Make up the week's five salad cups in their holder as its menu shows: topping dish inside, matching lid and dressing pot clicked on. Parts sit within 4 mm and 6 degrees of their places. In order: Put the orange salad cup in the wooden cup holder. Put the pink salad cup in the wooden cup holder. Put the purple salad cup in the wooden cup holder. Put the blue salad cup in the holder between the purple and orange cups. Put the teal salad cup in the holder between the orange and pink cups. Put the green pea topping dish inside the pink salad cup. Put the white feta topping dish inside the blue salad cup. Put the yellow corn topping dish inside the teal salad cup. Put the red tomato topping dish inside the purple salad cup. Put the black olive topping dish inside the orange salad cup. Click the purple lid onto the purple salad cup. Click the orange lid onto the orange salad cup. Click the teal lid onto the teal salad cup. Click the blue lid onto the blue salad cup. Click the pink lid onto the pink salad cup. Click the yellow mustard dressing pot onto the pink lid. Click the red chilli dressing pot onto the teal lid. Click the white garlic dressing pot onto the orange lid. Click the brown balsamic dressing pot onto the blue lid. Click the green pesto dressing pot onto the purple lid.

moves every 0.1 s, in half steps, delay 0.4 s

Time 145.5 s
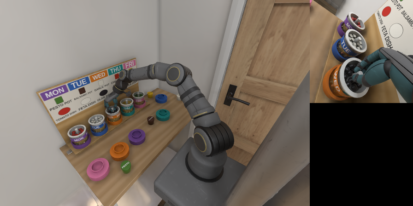C534 R435624415498600502406499466006t513529604i518546605m503549606e521558382

R503456497t500485500i500518500m500514499
R521470480498500500500t500482500i500519500m500516499
R544496461t500481500i499518500m501517500
R565518443i499514500m501514500
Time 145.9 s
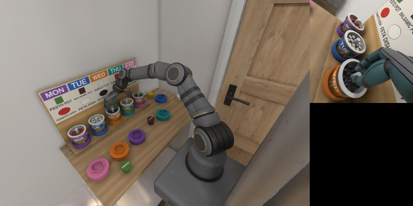C534 R435622415498600502406499466016t513524604i518551605m503555606e521557381

R578530432499500498500
R581534427
R582536425
R582536425
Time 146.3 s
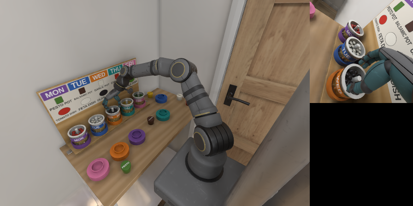C534 R439618410498600502406498466058t512504605i518574605m503574605e525552379

R582538425497498497500
R581538429
R576538432
R560536445499500498500
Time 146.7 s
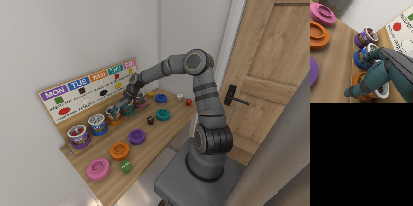C534 R454624397498600502406499466068t512499604i518579605m504580605e536542373

R544532461
R524520479
hold
hold
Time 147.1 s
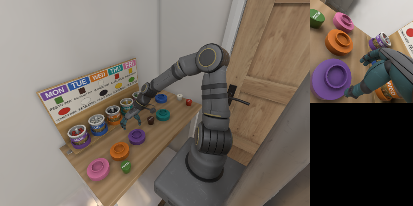C534 R468631384499600501406499466068t512499604i518579605m504580605e545537366

hold
R500502502t500503500i500497500m500497500
R500516502t500505500i500495500m500495500
R498530501t500505500i500495500m500495500
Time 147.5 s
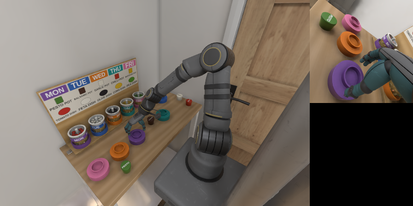C534 R472634380500600500406500466068t512499604i518579605m504580605e548536365

R498532501t500505500i500495500m500495500
R500524502t500505500i500495500m500495500
Rt500505500i500495500m500495500
R500504500t500505500i500495500m500495500
Rt500504500i500495500m500495500
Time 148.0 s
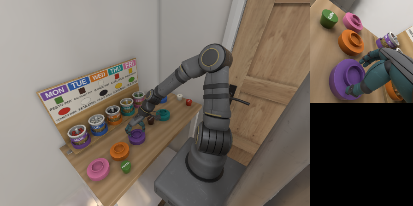C534 R472638380500600500406500466059t513503604i517574605m504575605e548537367

Rt500499500i500495500m500495500
Rt500506500i500497500m500499500
Rt501517498i500491499m500496499
Rt502528495i500485497m500493498
Rt502528494i500484497m500492498
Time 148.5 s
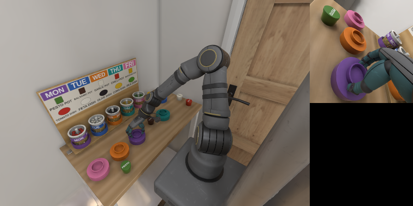C534 R472640380500600500406500466048t513508605i517568605m504569605e547539370

Rt502529493i499481496m500490498
R500496502
R494474499m500490498
R482450496
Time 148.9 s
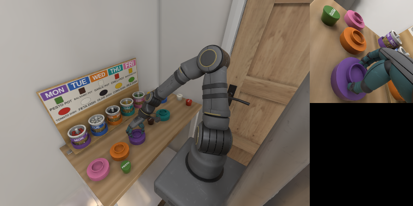C534 R472640380500600500406500466044t513511604i518566605m504568605e547539369

R454430487
R425422480
R399428474
R385440475
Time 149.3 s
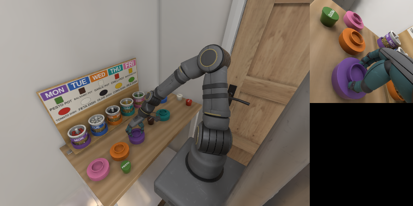C534 R472637380500600500406500466042t513512604i517566605m504567605e547538369

R379450480
R374454484
R374456486
R373458490
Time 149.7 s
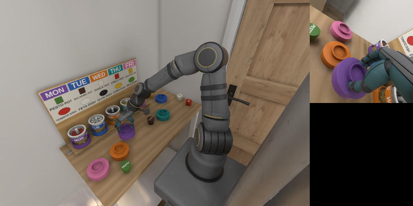C534 R458624376500600500406501466042t513512604i517566605m504567605e542534361

R374460495500500502500
R373462499
R372468502
R376478503
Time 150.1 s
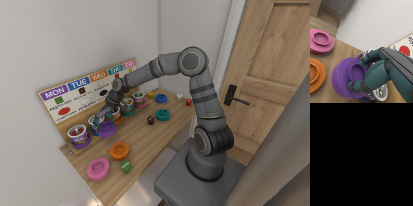C534 R435616373501600500406501466042t513512604i517566605m504567605e529538363

R400500505
R431518506
R464520506
hold
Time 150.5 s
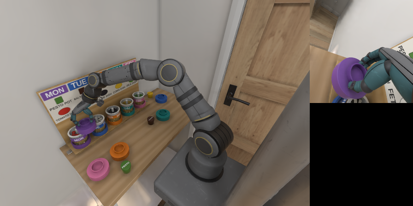C534 R412610373501600499406500465042t513512604i517566605m504567605e512547365

hold
R501498502
hold
R501500502
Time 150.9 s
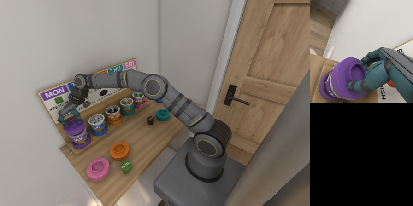C534 R400612373501600500406500466042t513512604i517566605m503567605e499560364

R501510502
R504520501
R504526501
R502528500
R501530502
R501532502
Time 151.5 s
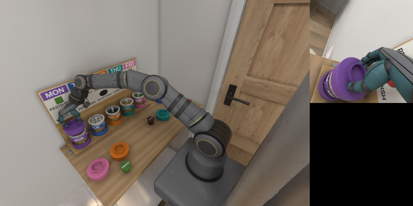C534 R400613373500600500406500466044t513511604i517566605m503568605e498561364

R501528502
R502532500
hold
R501530502
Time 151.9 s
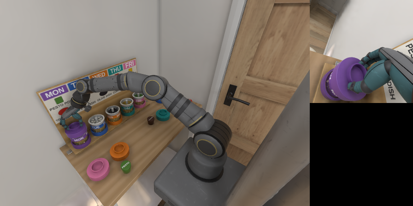C534 R400618373500600500406500465044t513510604i517566605m503568605e498561365

hold
hold
R501516502t501515498i500490499m500495499
R501502502t500499500i500499500m500499500
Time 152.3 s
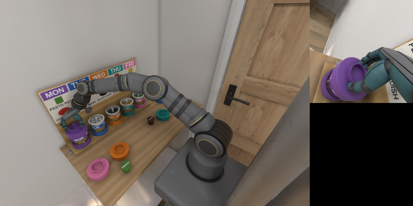C534 R400618373499600500406499466044t513511604i517566605m503568605e498562365

R501498502i500501500m500501500
R501494502t500499500i500501500m500501500
R501490502t500499500i500502500m500502500
R501484502t500498500i500502500m500503500
R501470502t500492500i500508500m500508500
R506460499t500490500i500511500m500510500
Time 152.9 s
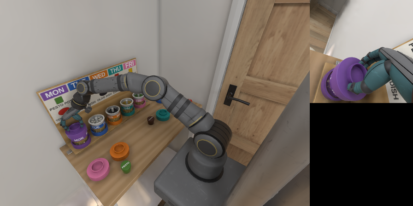C534 R400618373500600500406500466047t513508604i517568605m503569605e498561365

R527462490t500493500i500508500m500507500
R557476477500498500500
R588498466500496500500
R608520460
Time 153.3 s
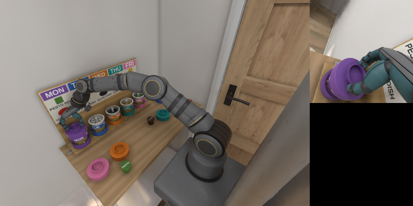C534 R400616374500600500406500466054t513506604i517572605m503573605e499561364

R619538458500494500500
R620550461499494498500
R620556463499494498500
R617558466499494498500
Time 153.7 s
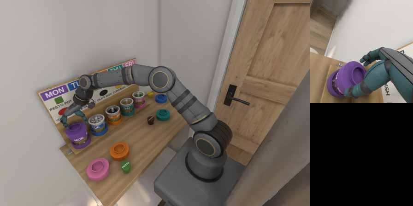C534 R408611370500600500406500465069t513499604i517580605m503580605e507551364

R616560472500494498500
R610562477500494498500
R590558484
R564550491498496500500
